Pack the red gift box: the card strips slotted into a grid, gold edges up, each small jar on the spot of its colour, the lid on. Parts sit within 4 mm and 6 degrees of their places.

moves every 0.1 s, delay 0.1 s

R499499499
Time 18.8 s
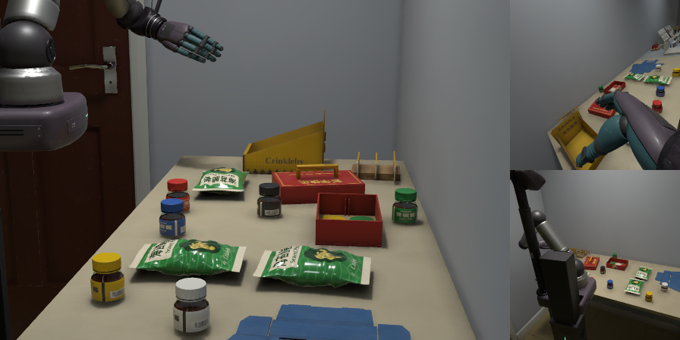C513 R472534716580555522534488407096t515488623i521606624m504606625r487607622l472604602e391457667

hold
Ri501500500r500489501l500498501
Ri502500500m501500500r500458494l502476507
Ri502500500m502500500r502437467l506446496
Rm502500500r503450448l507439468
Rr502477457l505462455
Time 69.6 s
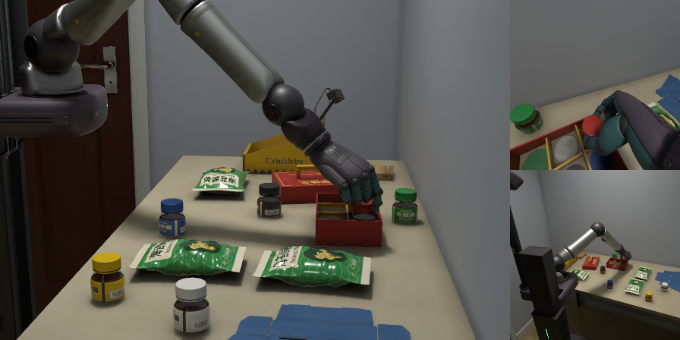C513 R551593573534589529564501423024t515518624i514569625m506545562r490543556l478542551e452489600

R499502501
hold
hold
hold
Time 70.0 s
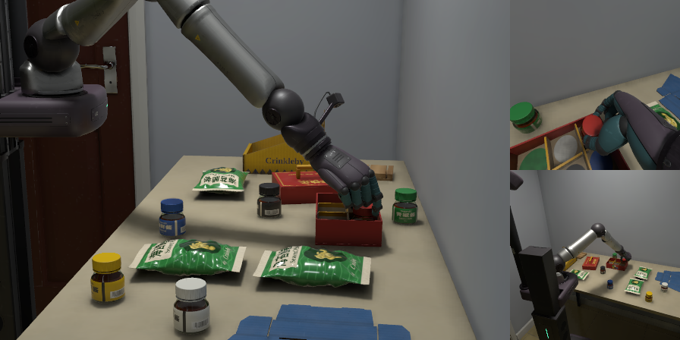C513 R551595572534589529564501423024t515518624i514569625m506545562r490543556l478542551e452490600

hold
hold
R498500500
hold
Rt500515497
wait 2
R499499500t500508499i501492499
R499498500t501500500i500500501
R499496500t500498500i500502500
R499492501t500496500i500504499
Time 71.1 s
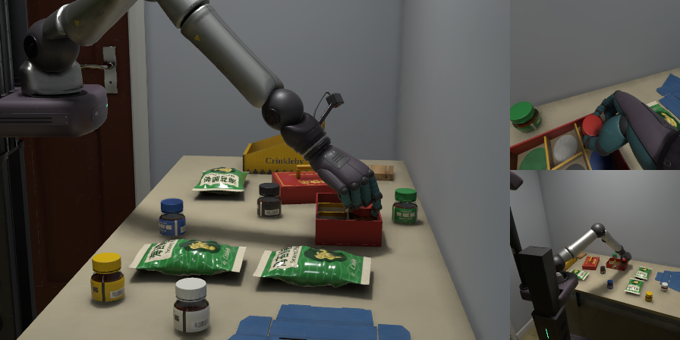C513 R551595572534589529564501423025t515518624i514570626m506545562r490543556l478542551e452490600

R499484501t500490500i500512499m500499503r500499502l500499501
R498475502t500489500i500514500m500498507r500496503l501497503
R490469509500503500500t500495500m500498507r500499505l500499504
R480468519500506500500m500500506r500499503l500499503
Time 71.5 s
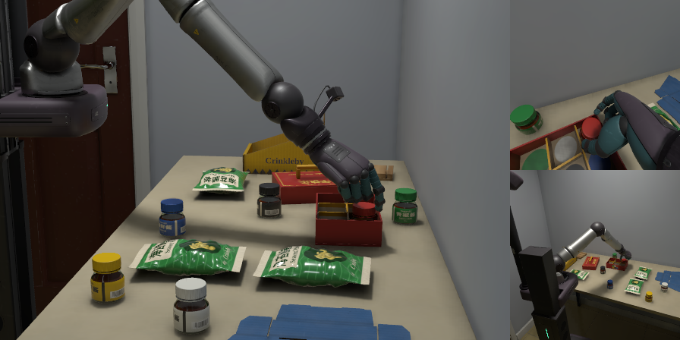C513 R551590572534589529564501423039t515509624i514581625m506544566r490542557l478540552e451487601

R468474532500510500500i501501500m500501505r500501505l500501504
R458482540500513499500l501499504
R452490544500515499500l501499504
R450494545500516499500m500500501r500500502
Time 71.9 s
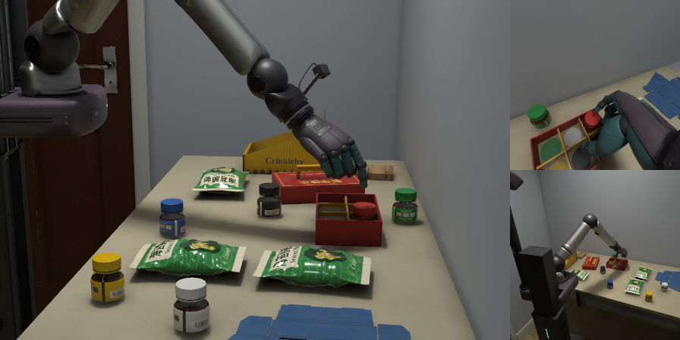C513 R542581581537589526556501417042t515508624i515586625m506544573r490541563l478540557e449472615

R450497545500516500500
R450499546500516500500r500499501
R450502546500516500500r500499501
R451505544500516500500
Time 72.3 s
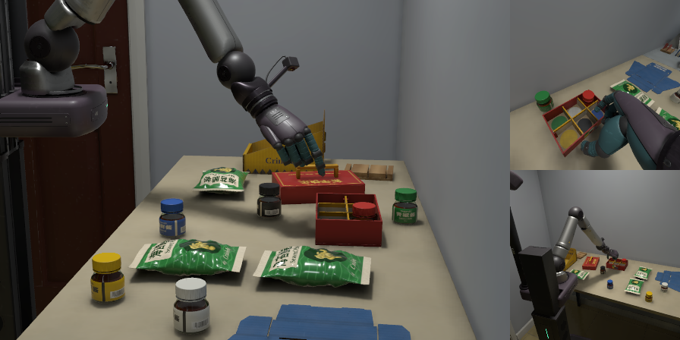C513 R525580597542589518539500408042t515508624i515586625m506544574r490541565l479539559e448462639

R457510538500514500500
R465513530500511500500
R477515520499507500500
R486515511
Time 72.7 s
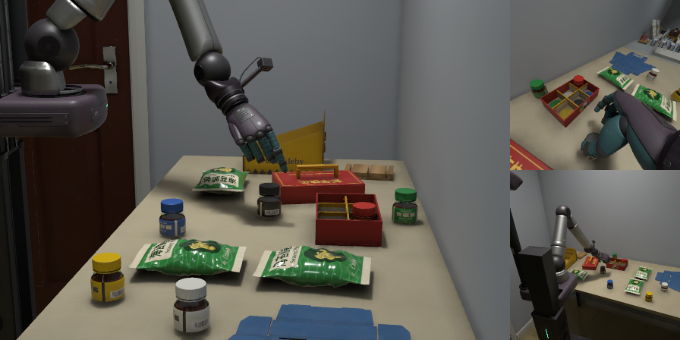C513 R510583610546588511523500403042t515508624i515586625m506544574r490540566l479539559e447461659

R493510505500502501500
R497505501
hold
hold
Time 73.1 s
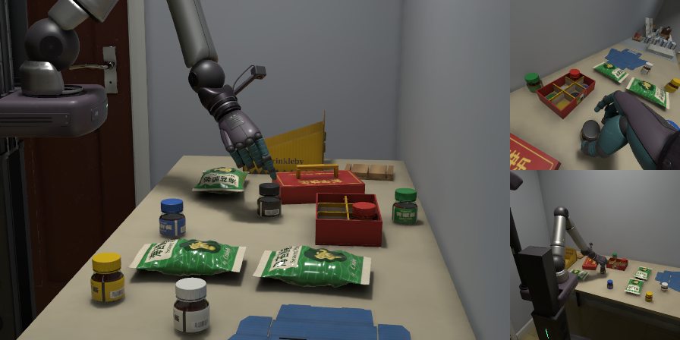C513 R507586613545589509519500402042t515508624i515586625m506544574r490540566l479539559e448463663

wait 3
R500499499
hold
R500499498
hold
hold
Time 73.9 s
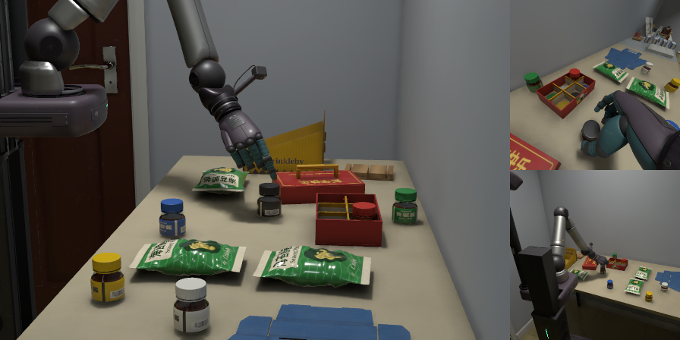C513 R507587613545589509519500402042t515508624i515586625m506544574r490540566l479539559e449463663

hold
R499508499500500499500t500504500i500495500
R499516498
R499522498t500504500i500495500
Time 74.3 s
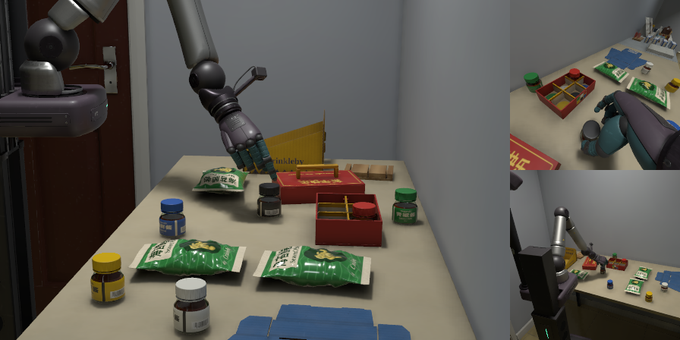C513 R507588612546589509519500402039t515510624i515583625m506544574r490540566l479539559e449464662

R499521498t500504500i500495500
R498516499i500495500
R499510499t500503500i500495500
Rt501504500i500495500
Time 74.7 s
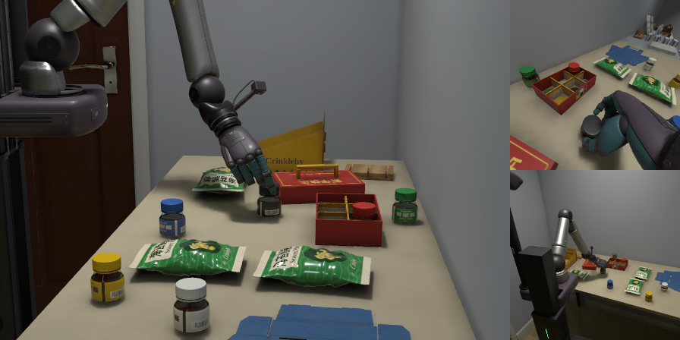C513 R507595612546588509519500402031t515514624i515576625m506544574r490540566l479539559e455469658

Ri500495500
R499500500t500504500i500495500
Rt500504500i499500500
Rt500505500i500501500
Rt500504499i500494499
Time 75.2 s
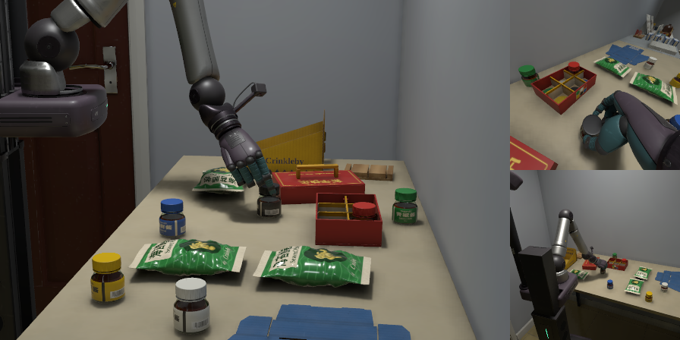C513 R507595612546588509519500402025t515518625i515573626m506544574r490540566l479539559e455469658

Rt500508499i501487498m500500497r500500497l500501498
R499499499t500512497i502483496l501500497
R499494499t500513498m500500497r500500497l501500497
R499486500t501515497i502485496m500500497r500500497l501500497
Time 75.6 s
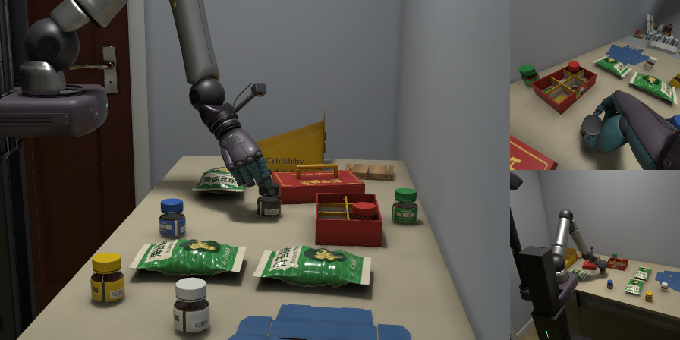C513 R507595612546588509519500402023t515519624i515570625m507544571r490540563l479539557e455469658

R500473499m500500497
R502462497500499499500t502516497i502486497m500500497r500500497l500500498
R511453490500494500500m500500497r500500497l500500498
R522451481500489500500
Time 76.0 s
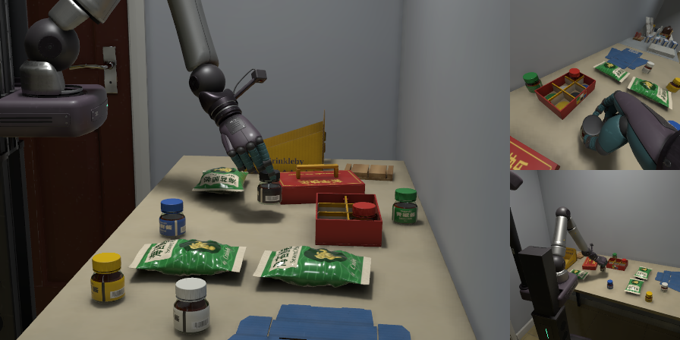C513 R507586612546588509520500402023t515519624i515570625m507544568r491540560l479539554e450464660

R535460470500483500500m500500497r499501498l500501498
R543474463500479500500
R547488460500476500500
R548495460500476499500m500501498r500501499l500501499
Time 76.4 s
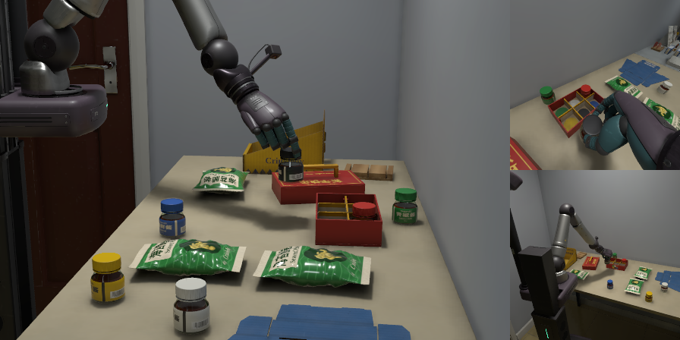C513 R520574603542589518539500408023t515519624i516571625m507544564r490541558l479540552e443457648

R542500464501479499500
R535502469501483499500
R524505479501488499500r500501499l500501499
R515507487500492499500
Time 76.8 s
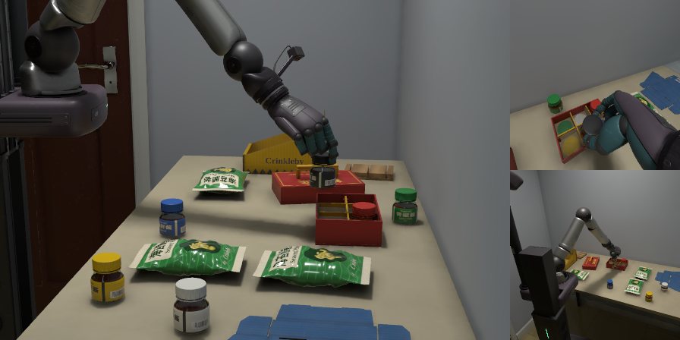C513 R534575591536589528560501420023t515519624i516571625m507545563r490542557l478541551e442463619

R507506495
hold
hold
hold
